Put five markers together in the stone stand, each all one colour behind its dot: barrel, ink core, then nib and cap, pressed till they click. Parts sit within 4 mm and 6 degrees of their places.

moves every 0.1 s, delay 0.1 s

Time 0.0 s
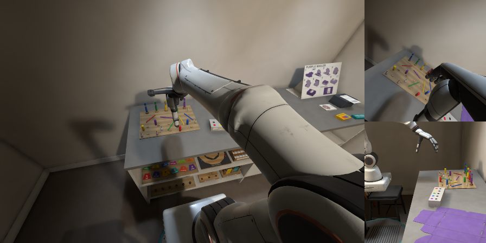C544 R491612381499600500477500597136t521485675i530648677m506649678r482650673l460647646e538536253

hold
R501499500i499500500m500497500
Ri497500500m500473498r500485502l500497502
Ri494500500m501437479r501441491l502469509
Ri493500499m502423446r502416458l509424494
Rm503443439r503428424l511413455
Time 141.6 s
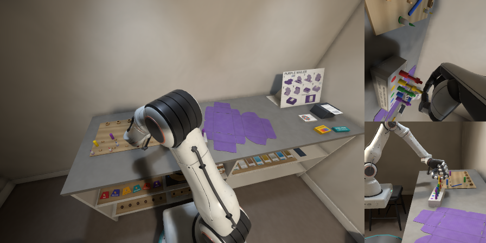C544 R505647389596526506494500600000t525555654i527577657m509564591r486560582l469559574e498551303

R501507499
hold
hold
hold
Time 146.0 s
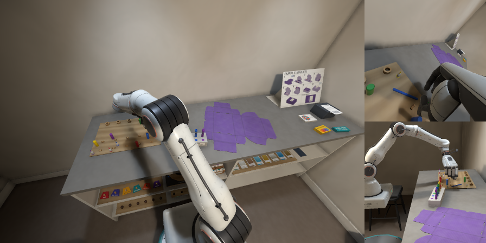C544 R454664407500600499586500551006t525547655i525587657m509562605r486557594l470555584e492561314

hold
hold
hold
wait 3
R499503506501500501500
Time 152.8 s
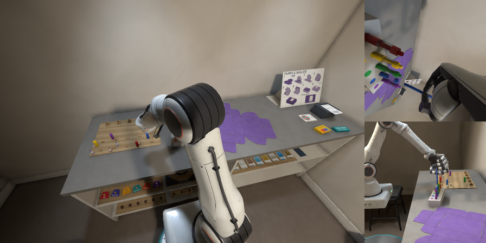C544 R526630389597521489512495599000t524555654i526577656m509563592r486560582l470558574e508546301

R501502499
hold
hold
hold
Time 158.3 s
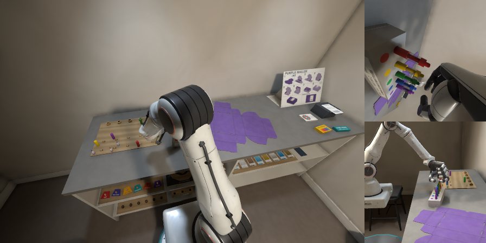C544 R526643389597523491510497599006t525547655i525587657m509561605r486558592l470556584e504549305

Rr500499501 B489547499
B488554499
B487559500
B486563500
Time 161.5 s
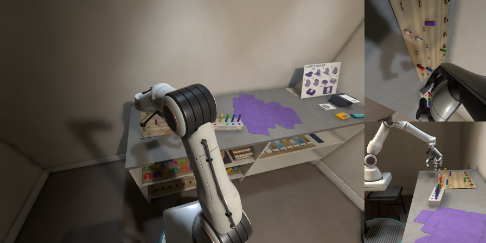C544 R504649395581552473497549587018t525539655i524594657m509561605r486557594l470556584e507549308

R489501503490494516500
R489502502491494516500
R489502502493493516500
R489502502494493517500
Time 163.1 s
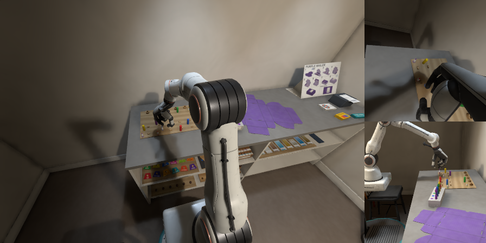C544 R475657402520597488417523551018t525539655i524594657m509561605r486557594l470556584e521545307

R470511504509495515500
R475516503507496510500
R484518501503498505500
R492513499501499503500
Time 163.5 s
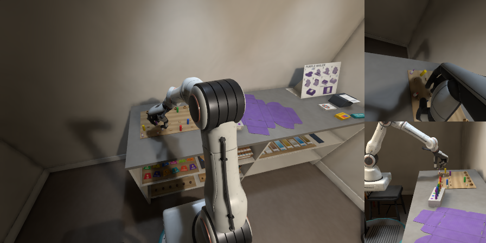C544 R463662405502600500411502546018t525539655i524594657m509561605r486557594l470556584e521546309

R497505498
hold
hold
hold
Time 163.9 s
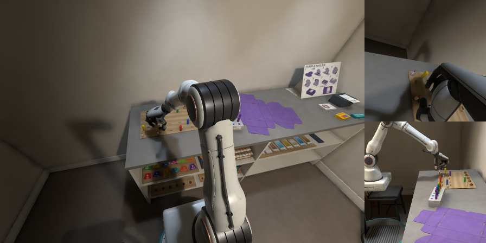C544 R460665405499600501411499545018t525539655i524594657m509561605r486557594l470556584e520548311

hold
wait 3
R500505499
R500512498
R500517498499500501500
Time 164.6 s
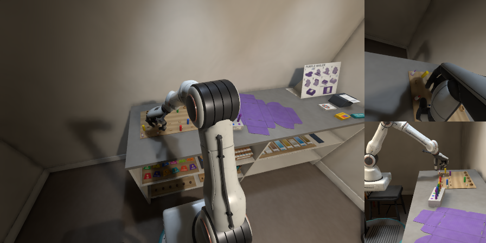C544 R460666405499600501411499545018t525539655i524594657m509561605r486557594l470556584e520548311

R500519498
R500519499
R500518499
R501514499
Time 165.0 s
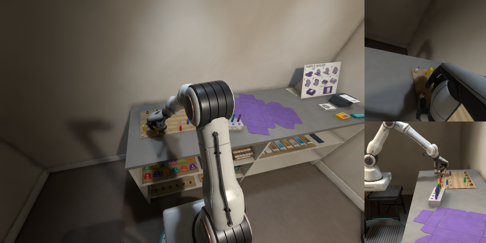C544 R459675405499600500411499545018t525539655i524594657m509561605r486557594l470556584e518550315

R501509499
R501504500
hold
hold
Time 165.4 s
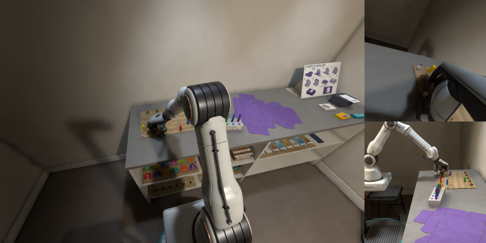C544 R459680405499600500411499545018t525539655i524594657m509561605r486557594l470556584e518552317

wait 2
Rt500507500i500496500
Rt500509500i501494500
hold
Rt500502499i501494499
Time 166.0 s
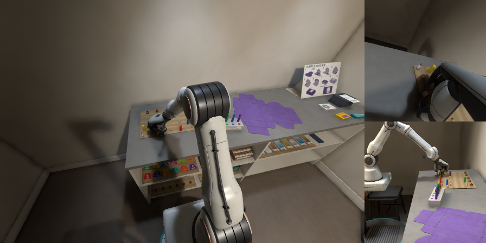C544 R459680405499600500411499545011t525544655i524591657m509561605r486557594l470556584e518552317

Ri501494500
Rt499500500i500495500
Rt500502500i500495500
Rt500504500i500495500
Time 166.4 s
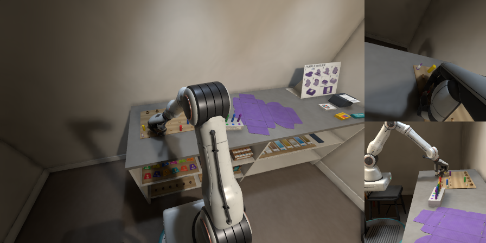C544 R459680405499600500411499545005t524546654i526584657m509561605r486557594l470556584e518552317

Rt500504500i500495500
Rt500504500i501495500
Rt500500499i500498498
Rt501502498i501497497m500500497r500500498l500500498
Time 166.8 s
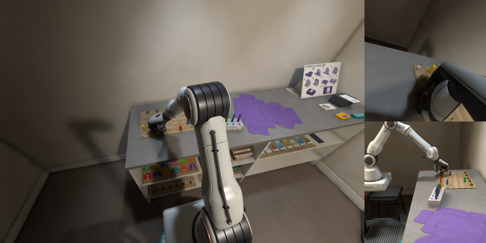C544 R459679405499600500411499545000t524549655i526580658m509561605r486557594l470556584e518552317

Rt501505497i501495496m500499495r500500496l501500496
Rr500500496
R500498499t501506498i501495498m500500495r500500496l501501496
R500492499m500500495r500500496l501501496
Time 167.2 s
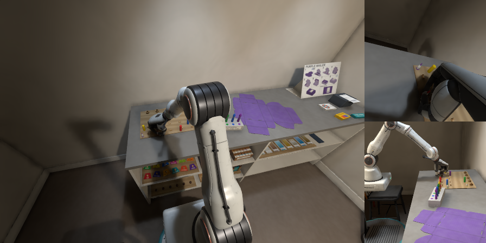C544 R459680405499600500411499545000t525550654i526579656m509561601r486557590l470556581e518552317

R501485499r500500496
R501478499m500500496r500501496l500501497
R501473500m500500496r500501496l500501497
R500472500
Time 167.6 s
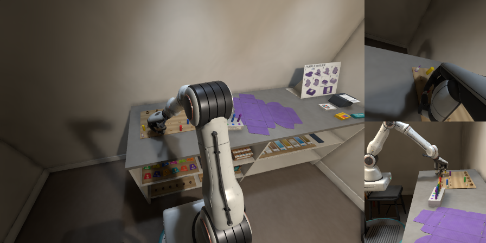C544 R459674405498600500411498545000t525550654i526579656m509561596r486557585l470557577e519550315

R501475500m500501496r499501496l500501497
R501484499
hold
Rm500502498r500502499l500501499
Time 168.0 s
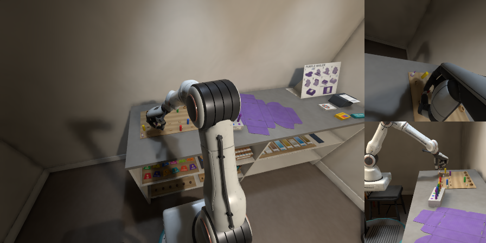C544 R459664405498600501411498545000t525550654i526579656m510562591r486558581l469558573e520547310

hold
R502499499
R512497501500501500500r499502499
R525494504500502500500
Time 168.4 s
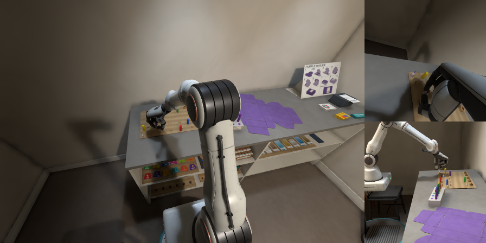C544 R460664405499600500411499545000t525550654i526579656m509564589r486560580l469559573e520547310

R539491507500506500500
R549490510500510500500
R552489510500512501500
R554489510500513500500
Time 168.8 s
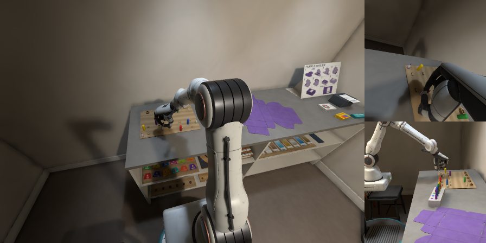C544 R475661408498600501415498552000t525550654i526579656m509564589r485561580l469559572e525545308

R554489510500514499500
R554489510500515499500
R554489510501516500500
R553489510501516500500
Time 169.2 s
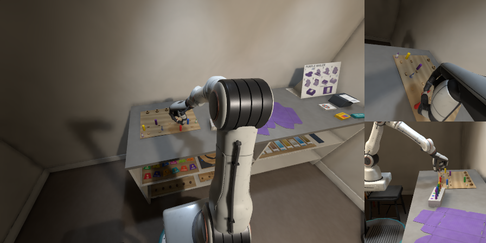C544 R498657412497600501428497569000t525550654i526579656m509564589r485561580l469559572e532543303

R553489510500516499500
R553489510500516499500
R553489510501515499500
R553489510501515499500
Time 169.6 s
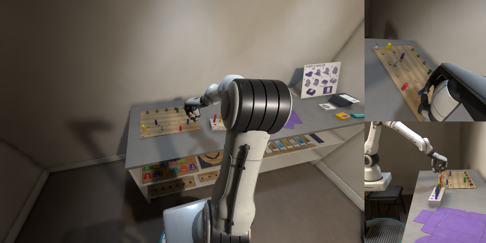C544 R521653417496600502446496584000t525550654i526579656m509564589r485561580l469559572e537541300

R553489510500515499500
R553489510500514499500
R553489511501512498500
R550491510501510498500
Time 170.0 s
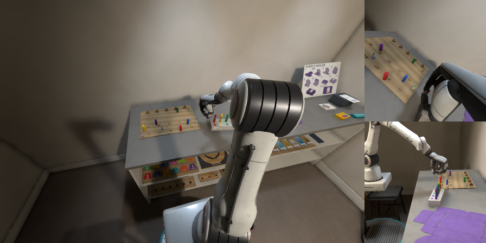C544 R544648422497600503466496594000t525550654i526579656m509564589r485561580l469559572e541541299

R538498507500507499500
R524506505500504499500
R511507502
R505503501
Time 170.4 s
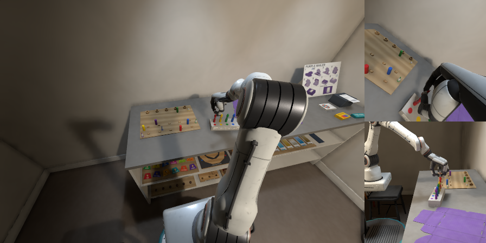C544 R560648425498600504476496597000t525550654i526579656m509564589r485561580l469559572e545543302

hold
hold
hold
hold
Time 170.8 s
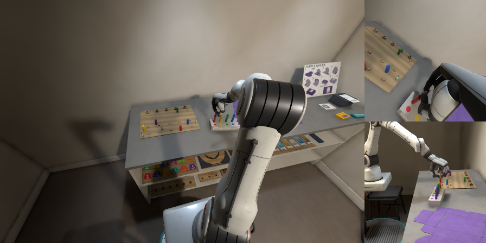C544 R562649426499600504476496597000t525550654i526579656m509564589r485561580l469559572e546543303

hold
R499499499
hold
hold
hold
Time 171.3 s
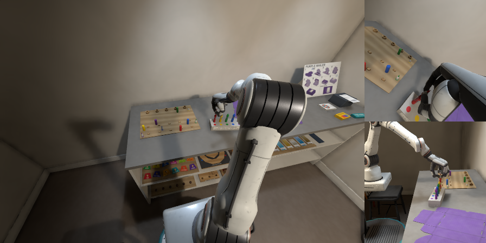C544 R561649426499600504476496597000t525550654i526579656m509564589r485561580l469559572e545543303

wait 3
R501500498501500500500
R502501498
R502503498
R501505499
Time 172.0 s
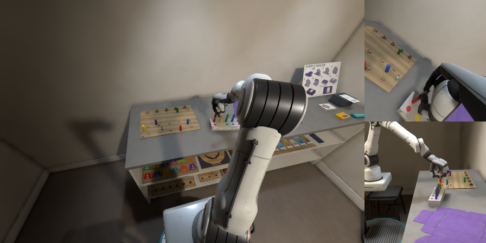C544 R562649425499600505476495597000t525550654i526579656m509564589r485561580l469559572e546543303

R500506499
R500505499
hold
hold
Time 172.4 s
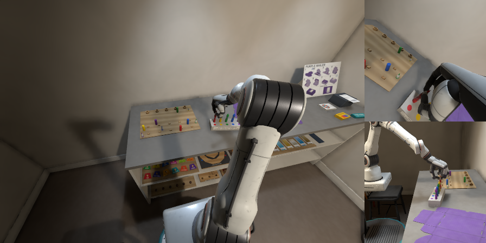C544 R562652425499600505476495597000t525550654i526579656m509564589r485561580l469559572e546544304

hold
R499501499501500500500t501508497i501492496
R499503499t501509497i501491496
R500507498501500500500
R500510498
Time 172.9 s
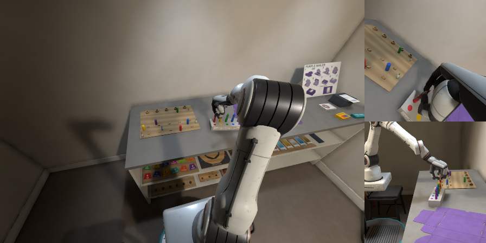C544 R562653425499600505476494597000t525550654i526579656m509564589r485561580l469559572e546544304

R500512497
R500515497
R500518496i502491496
R499520496
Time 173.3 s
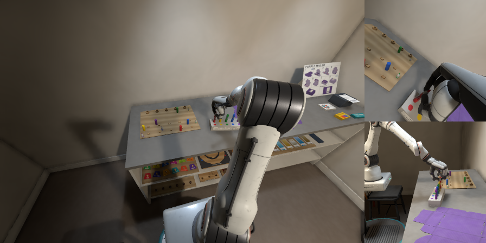C544 R562654426499600507476493597000t524551653i526579655m509564589r485561580l469559572e546544305

hold
R499518497
R499512498
R499505498
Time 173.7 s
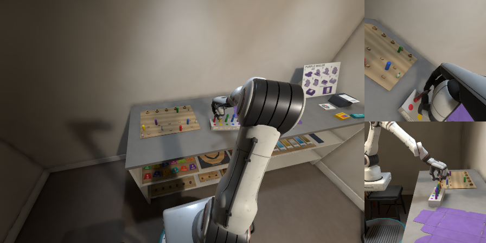C544 R562655426499600507477492597000t525551652i527580654m509564589r485561580l469559572e546544305

R499499499
R500493500
R500491500
R500492500
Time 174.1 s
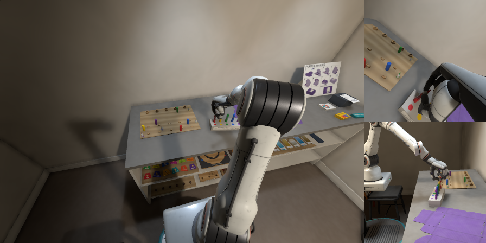C544 R562653425498600506476494597000t524551654i527579656m509564589r485561580l469559572e546544304

hold
R500498499
hold
hold
hold
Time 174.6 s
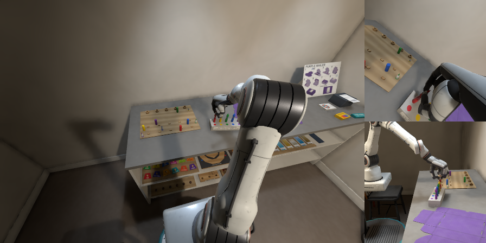C544 R562651425499600506476494597000t524550654i527579656m509564589r485561580l469559572e546543303

R500504499t500505498i500495498
R500508499t500500499i500499500
R500507499t500499500i500501500
Rt500498500i500502500
Rt500498500i500502499
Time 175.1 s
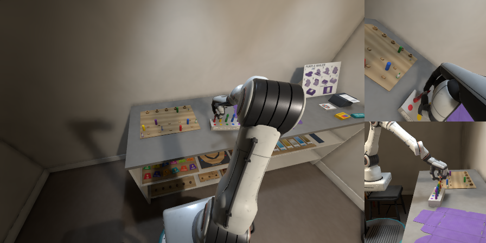C544 R562654425499600506476494597001t524549654i526580656m509564589r485561580l469559572e546544304

Rt500497500i500503500
Rt500492500i499510500m500499506r500498505l501498503
Rt501494501m500499508l501497505
Rt501497500i499506500m499499508r500497510l501497508
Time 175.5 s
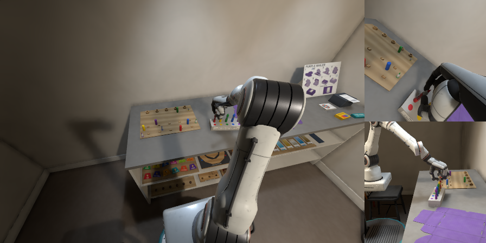C544 R562654425499600506476494597007t524545654i526584656m510564590r485560580l469559573e546544304

Rt500501500m499500509l500499505
R499497499t499500500i499501500m499499508r500500505l500500504
R499488499t499497500i499504500m500499506r500500503l501500502
R498478501m500500503r500500503l501500502
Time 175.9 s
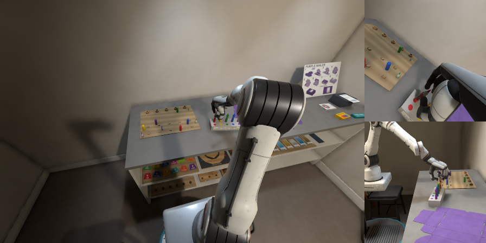C544 R562654425499600506476494597013t524542654i525591656m509562602r486558590l469556581e546544304

R490476509502500500500t500497500l501500502
R479482519502501500500m500500501r500500502l500500502
R471494529498504501500
R467504535493507503500l501499502
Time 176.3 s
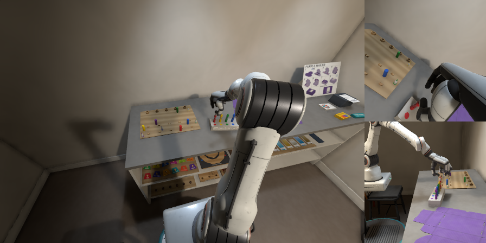C544 R558645430499600508477492597018t524539654i524594656m509562605r486558593l469556583e544543303

R466511537491511503500
R468510534493513501500
R469508532495515500500
R470507530497517499500
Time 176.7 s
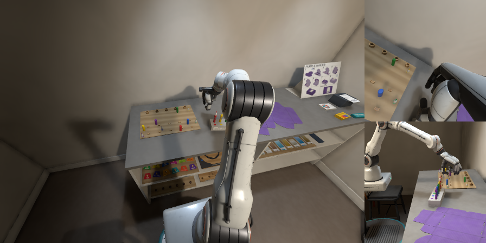C544 R543649444495600496491504600018t524538654i524594656m509562605r486558594l470555585e541551317

R470508529499518498500
R471508528501518497500
R471508528503517497500
R471509527505517497500
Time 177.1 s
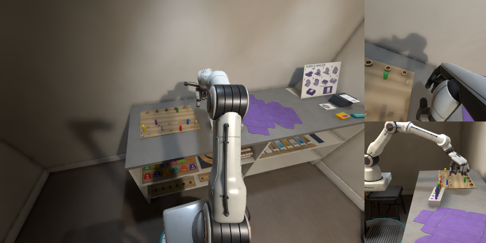C544 R531652457495600493518508598018t524538654i524594656m509562605r486558594l470555585e534559328

R471515526506516496500
R473520524506514496500
R482524516504509498500
R493522507501504499500
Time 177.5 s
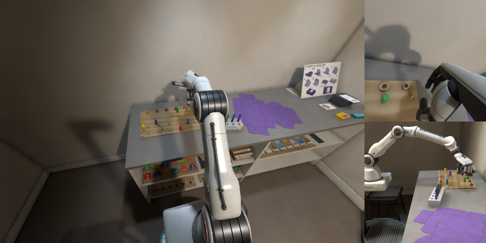C544 R519658469499600500541501591018t524538654i524594656m509562605r486558594l470555585e525570337

R499514501500502499500
R500506500
R500501499
hold
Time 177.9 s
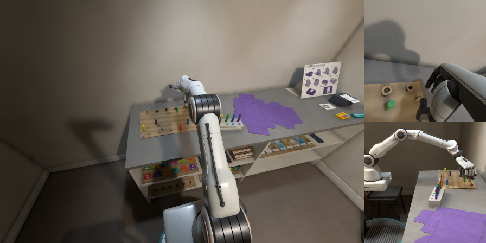C544 R517665471500600500545500590018t524538654i524594656m509562605r486558594l470555585e522574340

hold
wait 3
R501499499
R502499499
hold
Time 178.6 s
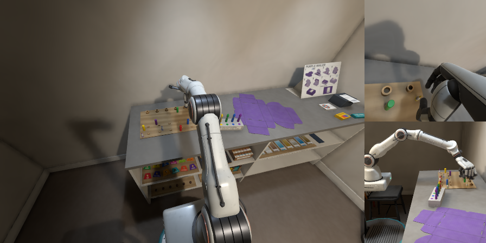C544 R517665471500600501544499590018t524538654i524594656m509562605r486558594l470555585e522574340

hold
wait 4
R500505500t500505500i500495500
R501512500
R501518500500500501500
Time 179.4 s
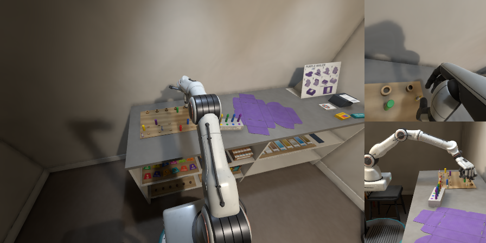C544 R517667471500600501544499590015t524541654i524592656m509561605r486558594l470555585e523575340

R501518500t500502500i500495500
R501519499i500495500
R500518499t500501500i500495500
R500514499t500503500i500495500
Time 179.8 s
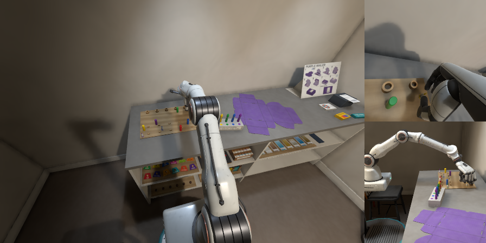C544 R518676471499600500544500590009t524544654i525587657m509561605r486558594l470555585e523578342

R500509499t500503500i501495500
R500504499t500504500i501494499
Rt500504500i501494499
Ri500495500
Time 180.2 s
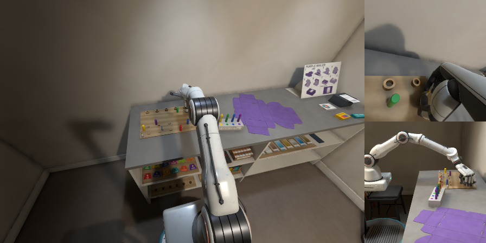C544 R517679471499600501544500590002t524548654i526581657m509561605r486558594l470555585e522579343

Rt500499500i500499500
Rt501501499i500499499r500500499l500500499
Rt501503498i501497497m500500496r500500496l500501497
R500498500t501506498i501495497l501501496
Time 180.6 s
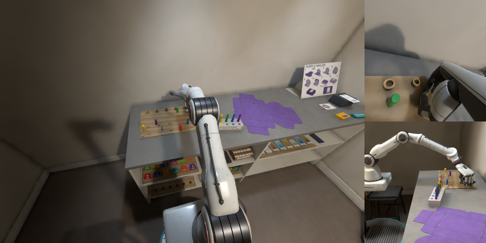C544 R517679471499600501544500590001t524548654i526580657m509561605r486557593l470555584e522579343

R501493500m500500495r500500496l501501496
R501485499t500505498i500495498m500500495r500500496l501501496
R500477499r500500496
R500473499m500500496r500501496l501501497
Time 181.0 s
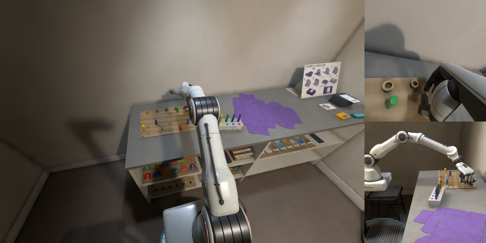C544 R518675472499600501545500590000t524550654i526579656m509562598r486557588l470557579e523578342

R500472499t501505499i501494498m500500496r500501496l500501497
R501475499
R500485499m500500496r500501496l500501497
Rm500501496r500501496l500501497
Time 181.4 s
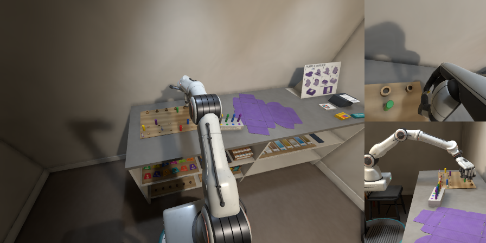C544 R518665472499600501544499590000t524549654i526579656m509562594r486558584l469558576e523574340

hold
Rm500502498r499502498l500501498
R502498498
R508495493500499500500
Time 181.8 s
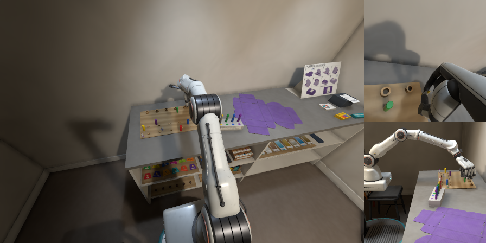C544 R517664471499600501544500590000t524549654i526579657m509563590r486560580l469559573e523574340

R516490486500498500500
R525485479501496500500
R532481473501494500500
R535480470500492500500
